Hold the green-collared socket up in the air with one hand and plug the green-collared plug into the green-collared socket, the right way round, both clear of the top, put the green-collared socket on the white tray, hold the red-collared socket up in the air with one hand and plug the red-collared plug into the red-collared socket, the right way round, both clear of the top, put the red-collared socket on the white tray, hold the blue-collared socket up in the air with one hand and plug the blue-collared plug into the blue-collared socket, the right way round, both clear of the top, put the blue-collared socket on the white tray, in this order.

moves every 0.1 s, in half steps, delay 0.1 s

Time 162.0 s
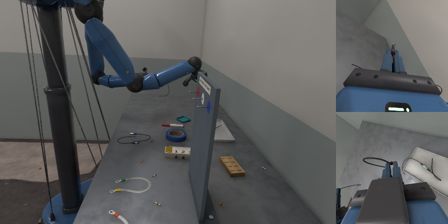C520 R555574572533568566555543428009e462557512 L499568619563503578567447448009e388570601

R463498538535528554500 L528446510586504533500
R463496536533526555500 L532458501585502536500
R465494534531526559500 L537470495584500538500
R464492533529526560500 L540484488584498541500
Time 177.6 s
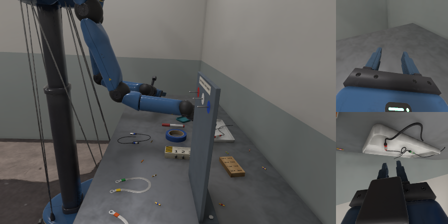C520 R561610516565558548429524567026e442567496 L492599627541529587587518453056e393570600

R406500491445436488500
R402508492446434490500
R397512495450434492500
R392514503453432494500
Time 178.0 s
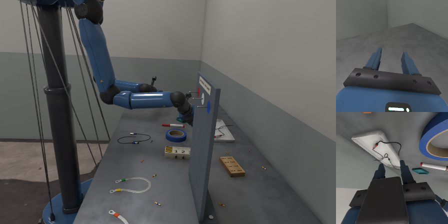C520 R540610514548574547413548512056e431569497 L492599627541529587587518453056e393570600

R388514508456432498500
R386512512458432498500
R384512516461434499500
R383512514463434502500
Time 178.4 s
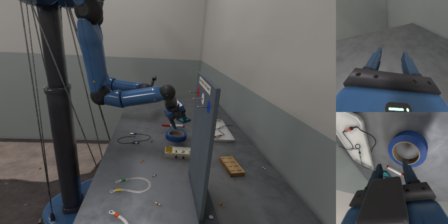C520 R515612516528588539424545454056e418570498 L492599627541529587587518453056e393570600

R382508512466434503500
R381506511466434503500
R380504506467436505500
R381502496468436506500
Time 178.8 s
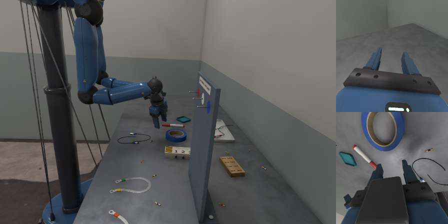C520 R489614518511597523457526414056e402569497 L492599627541529587587518453056e393570600

R387506487470436505500
R404518481474444505500
R428528480480456506500
R458530487488474503500
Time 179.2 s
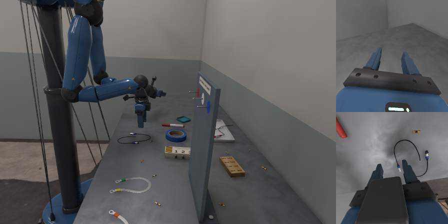C520 R467616515501600505498505400056e389566490 L492599627541529587587517453056e393570600

R482528495494488502500
R494516499
R498506501
hold
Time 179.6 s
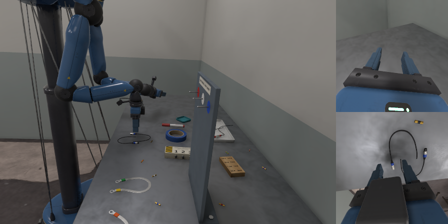C520 R463621514500600500507500400056e387565489 L492599627541529587587518453056e393570600

hold
hold
R497512499500502500472
R496526500
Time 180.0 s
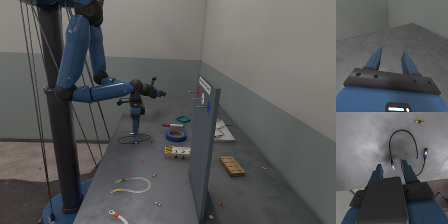C520 R463621514500600500506500400056e387565488 L492599627541529587587518453056e393570600

R497530502500502500500
R498526501
R500520500
R500514500
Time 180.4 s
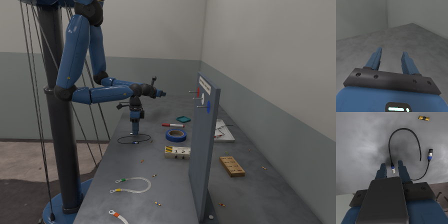C520 R462628514500600500505500400028e387565488 L492599627541529587587518453056e393570600

R500508500
R500502500
hold
R500500500500500500472
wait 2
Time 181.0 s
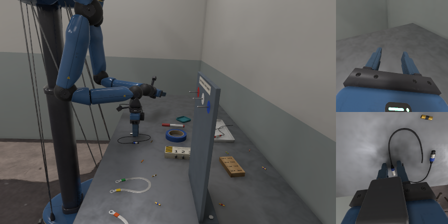C520 R462629514500600500505500400028e387565488 L492599627541529587587518453056e393570600

hold
hold
hold
hold
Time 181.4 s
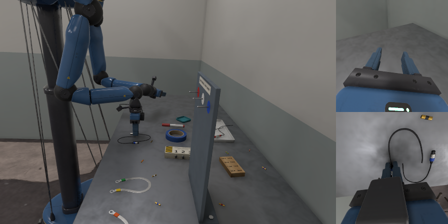C520 R462629514500600500505500400009e387565488 L492599627541529587587518453056e393570600

hold
R503478501 L501500502499498498500
R507452503502500499500 L504502502
R518420505501502494500 L508502502497496499500
R529392508502504489500 L511504502497492499500
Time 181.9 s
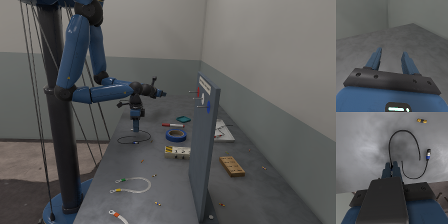C520 R464619515502600501504501400009e387565489 L493599627539530587588516455056e394570599

R545384514507506481500 L513504501496490498500
R561388518510508472500 L513504501496492498500
R581398522514512462500 L511502502496492498500
R593412526517516453500 L511504502497492499500
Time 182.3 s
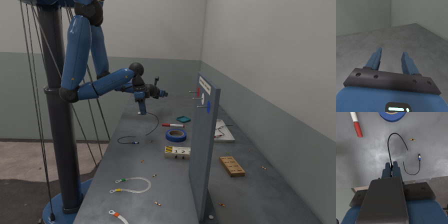C520 R477594519523597507499508400009e393567491 L495600628534532589591514461056e400569598

R593432526519514452500 L510502501497492499500
R581450522518512458500 L506502501497494499500
R556468514514510467500 L506500501497496499500
R534482509509506477500 L503500501
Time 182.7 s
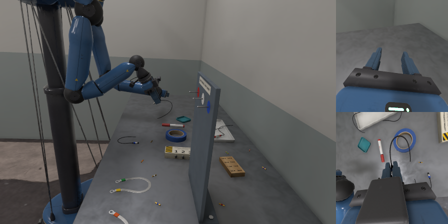C520 R494583523552584515494521403009e395568491 L497601628529533590593513465056e404569597

R515494505
hold
R500500500
hold
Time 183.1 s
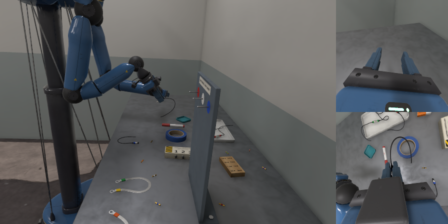C520 R496582524556581516494523403009e395568491 L497601628529534590593513465056e404569597

hold
hold
hold
hold
